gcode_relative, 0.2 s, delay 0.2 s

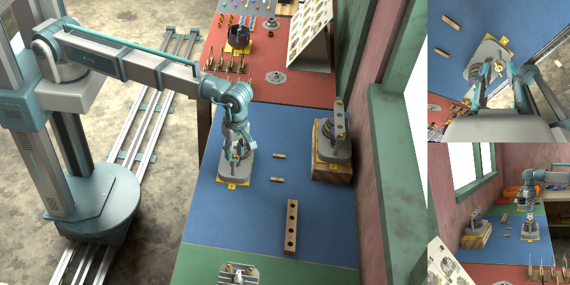R 694 -257 135, 0 0 -100, -77 -64 0, 32. Camera 788 -1183 1134, -12 69 -72, 99 17 0

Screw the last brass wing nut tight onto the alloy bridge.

G91 G1 X-6.0 Y2.1 Z35.1 A0.0 B0.0 C0.0 S68.5
